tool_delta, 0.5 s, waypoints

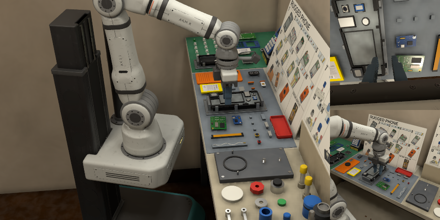R 152 870 1387, 0 100 0, 4 0 -100, 26. Camera 930, -3 55 84, 100 6 0

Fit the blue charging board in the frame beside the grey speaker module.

R529559520499500500500
